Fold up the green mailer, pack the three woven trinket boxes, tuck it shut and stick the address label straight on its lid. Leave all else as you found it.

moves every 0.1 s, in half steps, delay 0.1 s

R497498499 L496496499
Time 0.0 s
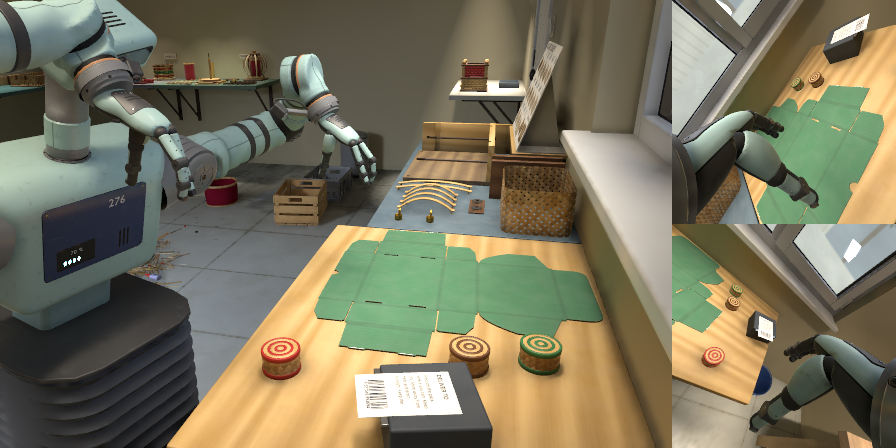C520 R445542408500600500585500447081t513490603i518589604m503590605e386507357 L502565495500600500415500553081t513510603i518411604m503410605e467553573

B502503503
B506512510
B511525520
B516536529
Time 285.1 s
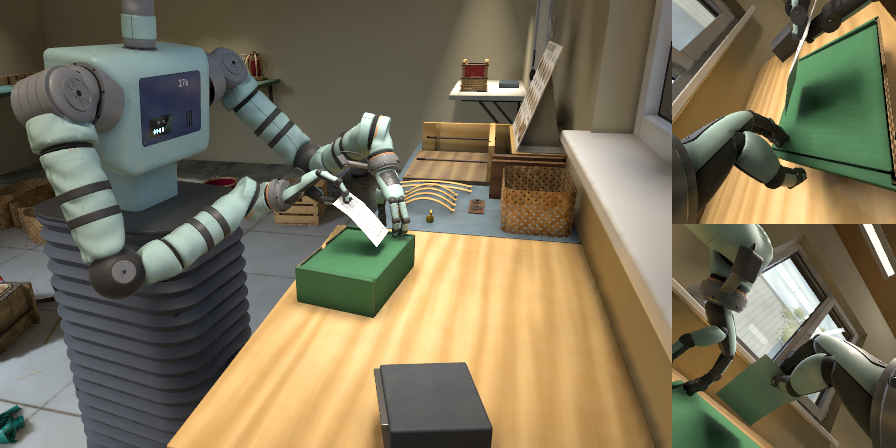C520 R502577494585542469540409485000t513536604i517544605m503544605e403596460 L525597509500600500459500591042t513487604i518432605m503432605e481581586

R520498490 L518508490i501497500m500498502 B489500500
R516498491 L514508491i500498500 B492500500
R508498493 L506508494i500499500m500499502 B495500500
Li500501500m501499502
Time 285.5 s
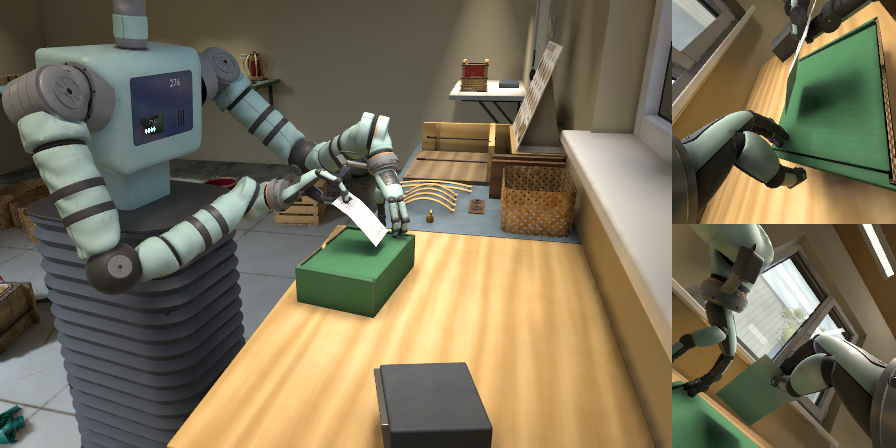C520 R502577494585542469540409485000t513536604i517544605m503544605e402595460 L525597509500600500459500591044t513487604i518429606m503432605e478579586

Li500502500m501499502
Li500503500m501500502
L498508501i500503499
R498498501 Li500504499m501499501
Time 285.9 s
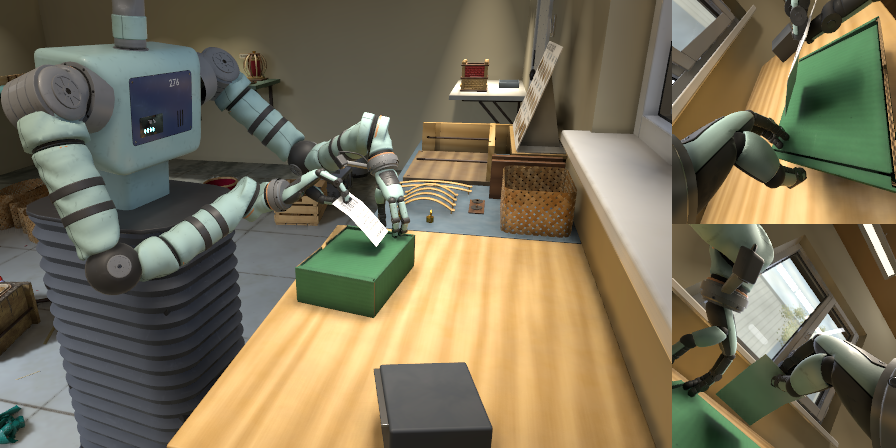C520 R502577494585543469540409485000t513536604i517544605m503544605e402595460 L525597508500600500459500591042t513487604i518431606m503434606e478578586

Li500503500
hold
hold
R490510495500506500500 L500498500500500500500m501499502
R482524489500512500500t501516493
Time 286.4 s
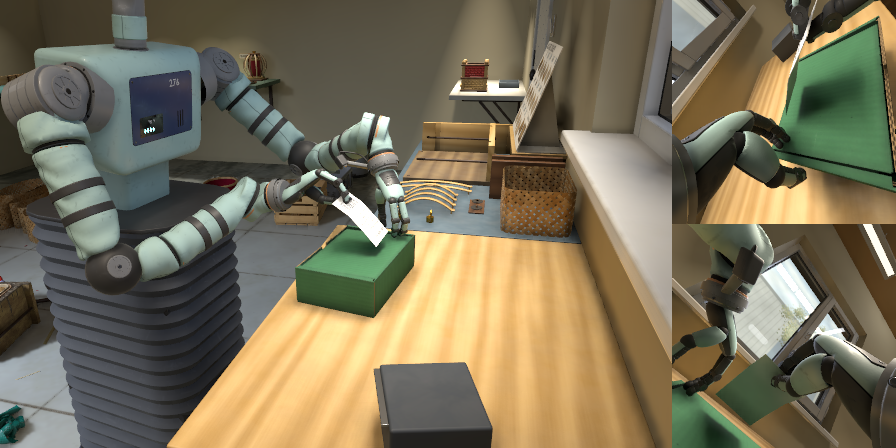C520 R502577494585542468540409485000t513536604i517544605m503544605e402595460 L525597508500600500459500591040t513487604i518434605m503434605e478578586

R484526490500512500500 L498498501m501499501
R488526495501508502500
R493526498501504504500
R496524499502500506500
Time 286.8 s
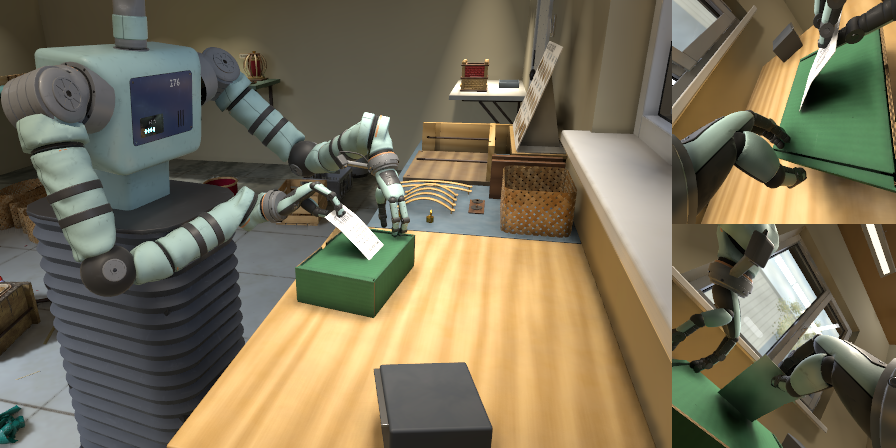C520 R499584492582544462539410482000t513536604i517544605m503544605e398597463 L525597508501600500459500591040t513487604i518435606m504434606e478578586

R498514501 Lm500499500
hold
hold
Lm500499500
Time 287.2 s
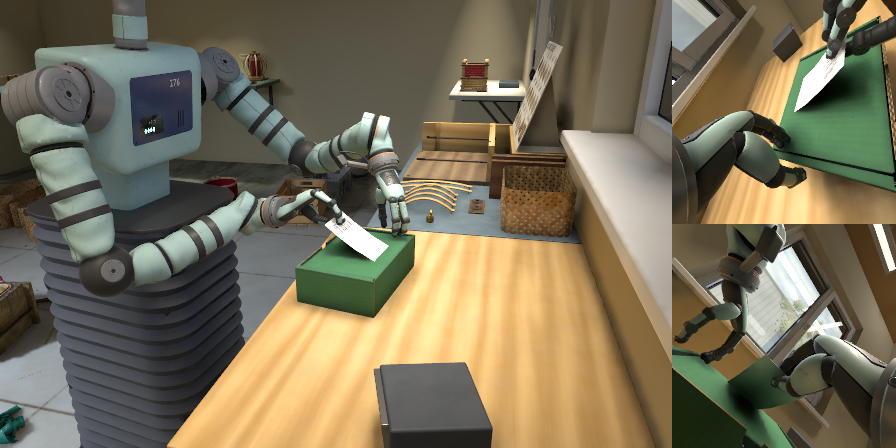C520 R499587492581546463541411481000t513536604i517544605m503544605e397597464 L525597508501600500459500591040t513487604i518435606m504434606e478578586

hold
hold
R499506498501500502500
R499516498504500505500
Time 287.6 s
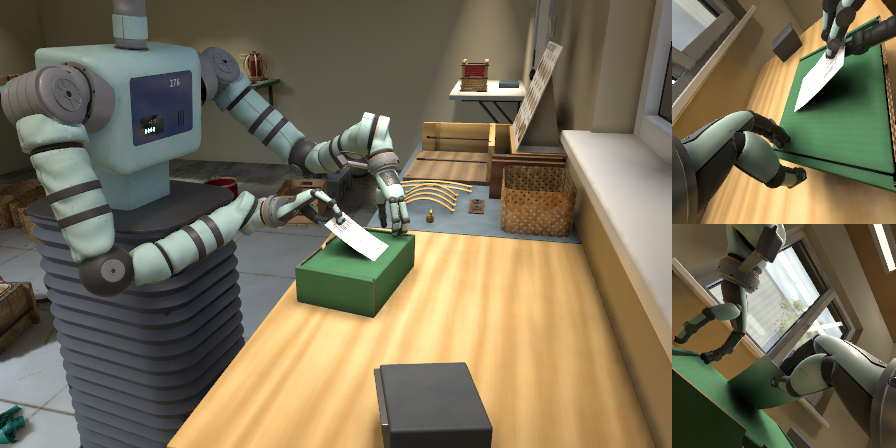C520 R499587492581546463542411481000t513536604i517544605m503544605e397597464 L525597508501600500459500591040t513487604i518435606m504434605e478578586

R500518500504500507500 Lm499499500
R500518500502498508500
R500518500502498508500
R499516498504500507500
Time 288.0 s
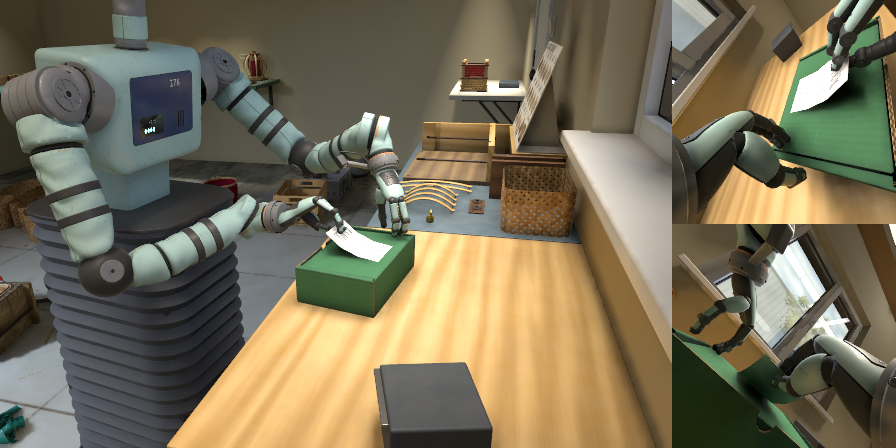C520 R499592492579551464546414480000t513536604i517544605m503544605e397597464 L525597508500600500459500591040t513487604i518435606m503434605e478578586

hold
R498500501 Li500499500
Lm501500500
hold
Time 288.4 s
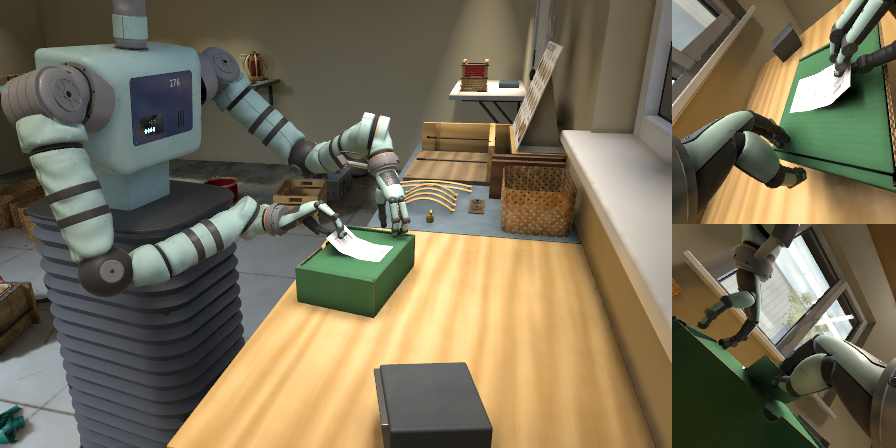C520 R499594492577553465548415478000t512536604i517544605m503544605e397597464 L525597508500600500459500591040t513487604i518435606m503434605e478578586

Li499500499
hold
Lm500501500
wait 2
L494474494500502500500i501500501
L491452484500506500500m499500500
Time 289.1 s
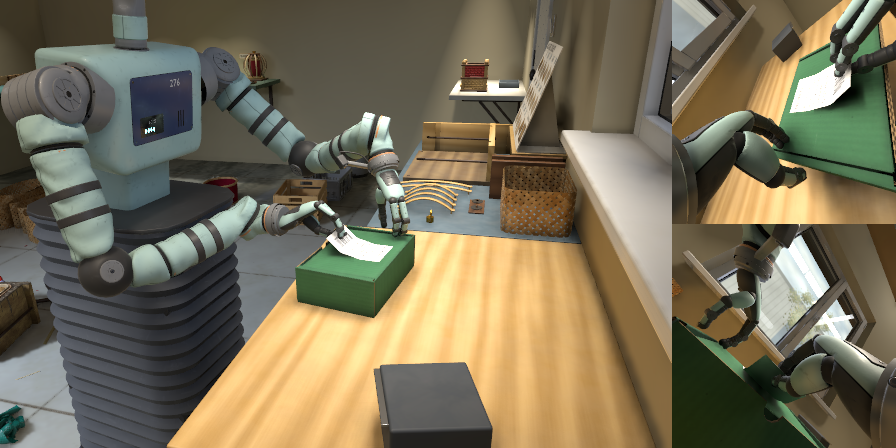C520 R499594492577553465548415478000t512536604i517544605m503544605e397597464 L525596508500600500459500591040t513487604i517435605m504434605e478578586

R496496499 L483460466500514500500
L475480449500520500500
L471490442498522501500
L471492442498522501500
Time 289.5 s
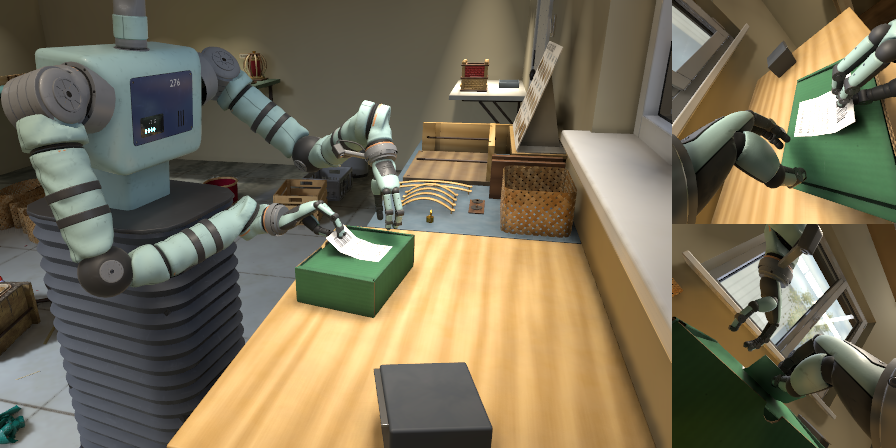C520 R499593492577553465548415478000t512536604i517544605m503544605e396597464 L521590499500600500470500595040t513487604i518434606m503434605e481574580

L469492443497524499500
L472494444497522499500
R498498501 L475512455500518500500
L480528471500512500500
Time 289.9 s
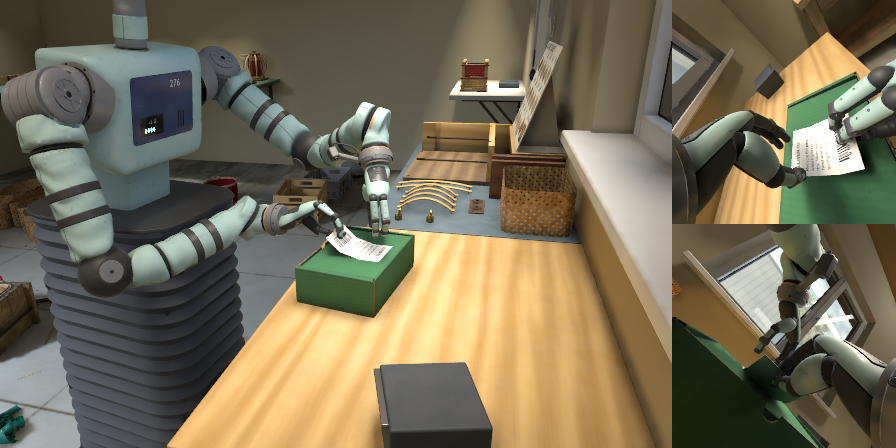C520 R499593491577553465548415478000t512536604i517544605m503544605e396597464 L516589487500600499487501599040t513487604i518434606m503434605e482571571

L488518487498506501500
L495504497
hold
hold
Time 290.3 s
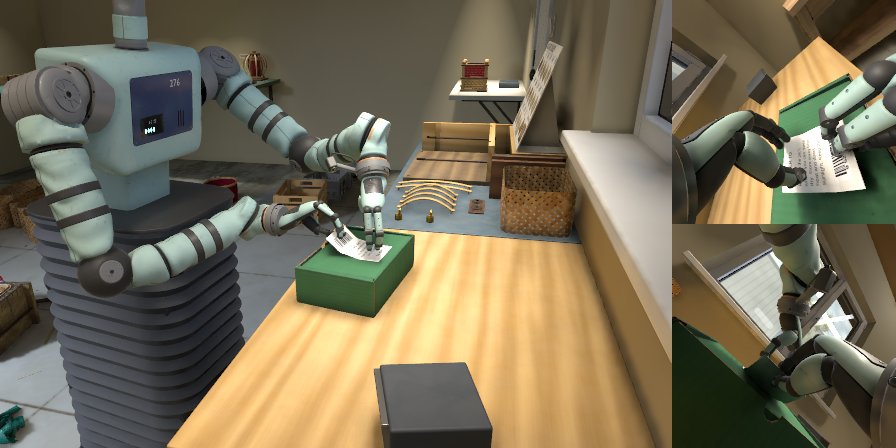C520 R499594492577553465548415478000t512536604i517544605m503544605e396597464 L514593484500600498491501600040t513487604i518435606m503434605e480571568

L499506503
L499514503
L498518501
L498516501
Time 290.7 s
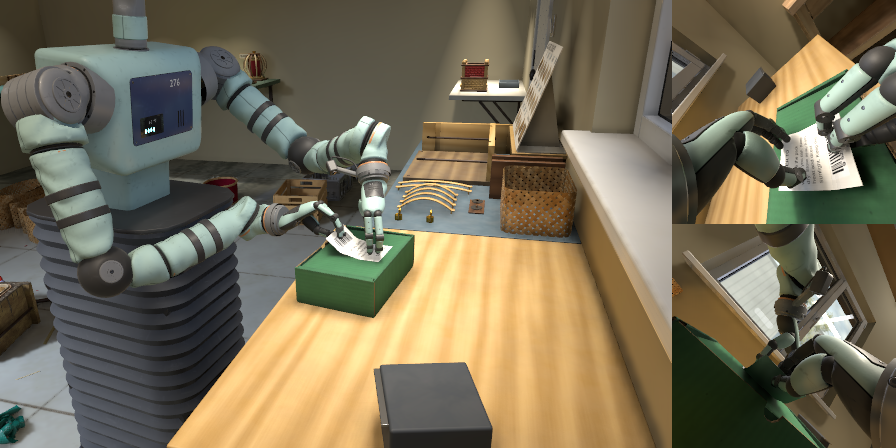C520 R499594491577553465548415478000t512536604i517544605m503544605e396597464 L514596484500600498491502600040t513487604i518435606m503434605e480572568

L498508501
hold
L498506501
hold
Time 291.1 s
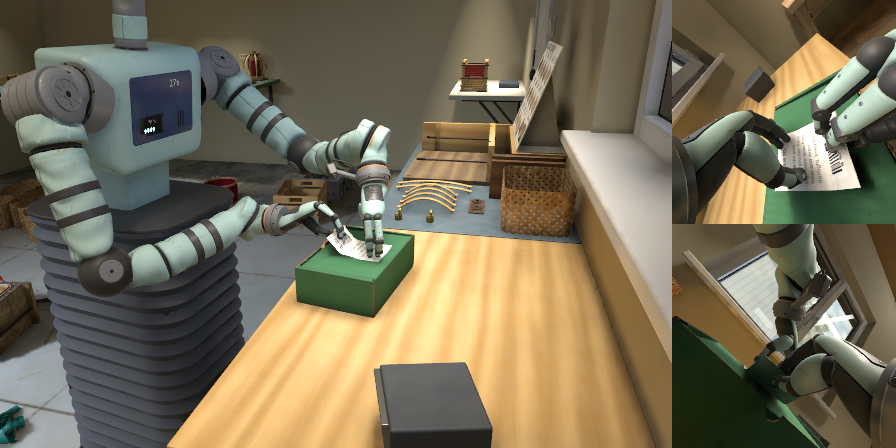C520 R499594492577553465548415478000t512536604i517543605m503544605e396597464 L514597484500600499491501600040t513487604i518435606m503434605e479572568

Rt501512495i500491496m500496498
Rt500504499i500497499m500499500 Lm501500501
Rt500499500i500501500m500501500
Rt500499500
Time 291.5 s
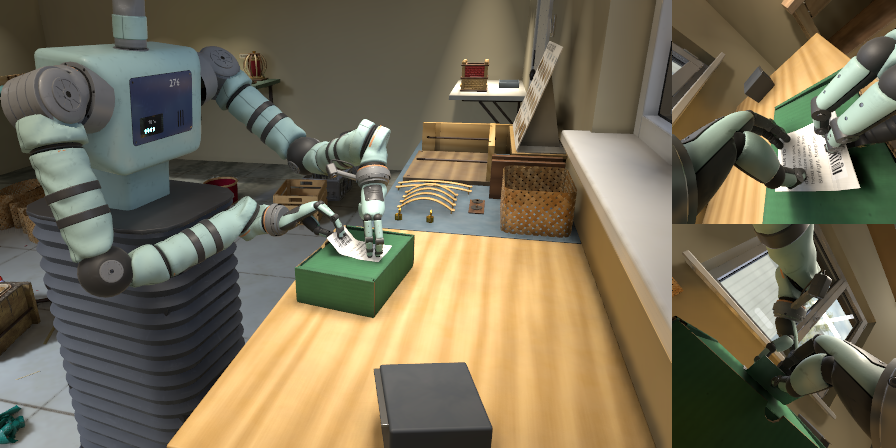C520 R499594491577553465548415478000t512535604i517544605m503544605e397597464 L514597484500600499491501600040t513487604i518435606m503435605e479572568

Rt500498500i500502500m500502500 Lt499500501m501499500
Rt500499499i500503500m500503500
Rt500495499i500506500m500506500 Lt499499501
Rt500493499i500508500m500508500
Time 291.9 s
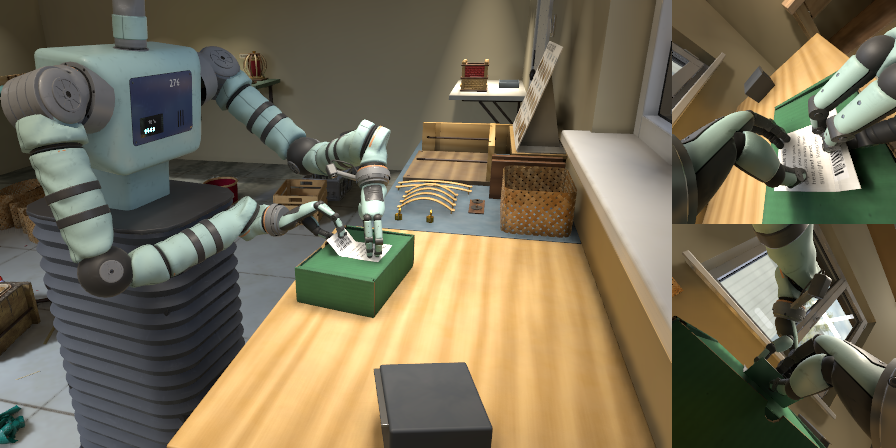C520 R499594491577553465548415478004t512530605i517546605m503547605e396597464 L514597484500600499491501600040t513487605i518435606m504435605e479573568

Rt500493499i500507500 Lt499499500
Rt500495499 Lm499499501
hold
Li499500500
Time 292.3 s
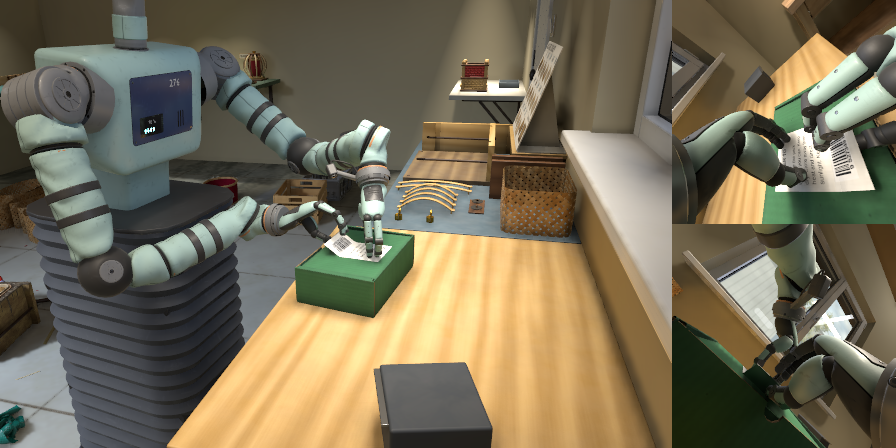C520 R499594491577553465548415478020t512521604i517554605m503554605e397597464 L514597484500600499491501600040t513487605i518435606m504435605e479573568

Rt500501500 Lt499499499
hold
Rt500502500
Rt500503500 Li501500500m500498501
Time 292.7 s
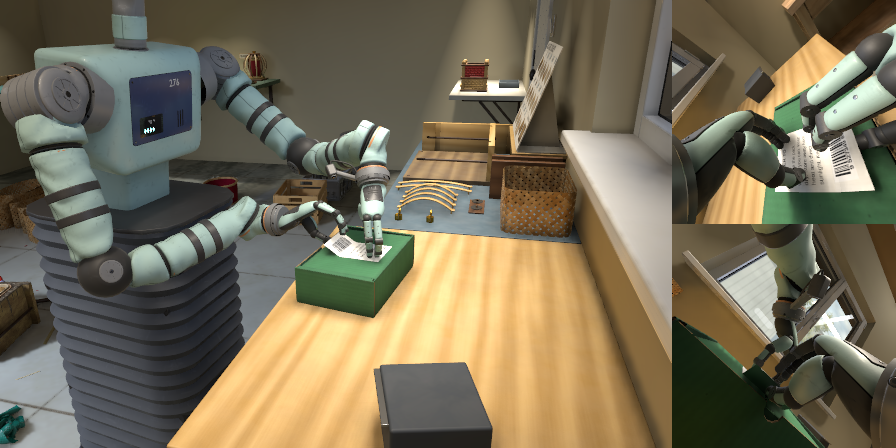C520 R499594491577553465548415478020t513521604i517554605m503554605e396597464 L514597484500600498491502600039t512487604i517435606m503435605e479573568

R496496501
R481494506t501503501 Lt501501501
R465490509 L499504503
R454488494501498502500
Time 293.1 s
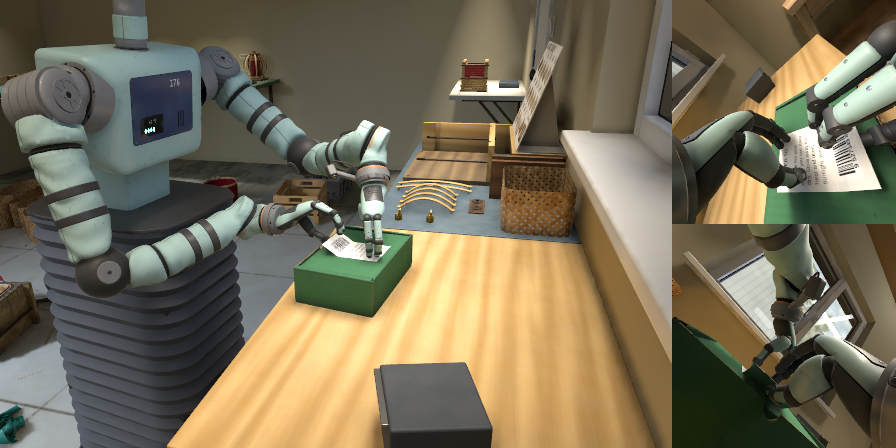C520 R497593492577553465548415478020t513522605i517554605m503554605e395598464 L514597484500600498491502600040t514488605i518435605m504435605e479573569

R451488471504498505500t499503499e459498465 Lt498499500
R464490446507498508500e468490445 Lt497499500
R483492432509496510500 Lm500498501
R510490432509496510500t499499500 Lt497499499
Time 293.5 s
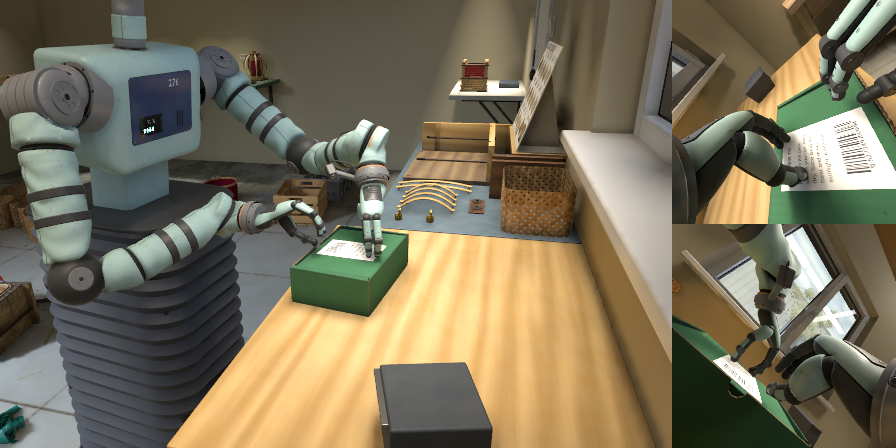C520 R488592484575558469553419476017t513525604i517554605m503554605e387597457 L513597484500600498491502600040t514487605i518435606m503434605e479573569

R531488438507496510500 Lt497499499
R527504460504498507500 Lt497499499
R512520484503500503500
R503526497 L499502503i499499500
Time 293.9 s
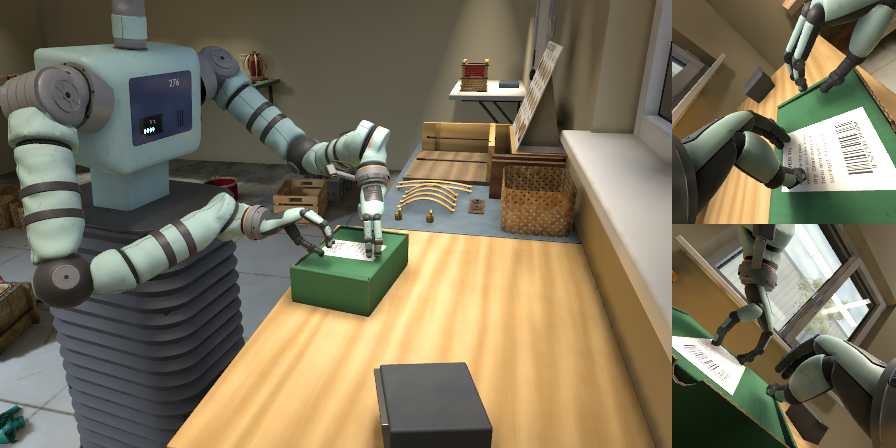C520 R493592473572564474558423473017t512524605i517554605m503554605e389592445 L514597484500600498491502600039t512487604i518435605m504435605e479573569

R500526500 L496500501m500496501
R498514501 L483500505t501500501
Rt500496501 L470502512
R500504500t500494501 L467502517
